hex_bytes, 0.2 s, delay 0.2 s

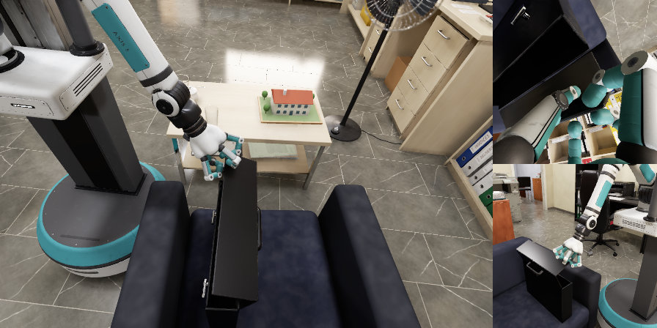R -13 556 468, 55 82 -13, 83 -56 -2, 20, tips 0 0 146, 26 -8 108, 17 21 110, -16 22 108, -25 -8 108. Camera 1312, 5 75 66, 100 -7 0

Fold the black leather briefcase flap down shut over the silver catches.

83A6AA7DD6BF6B6842DF08008008008008008007ED8087FC800800800800800800
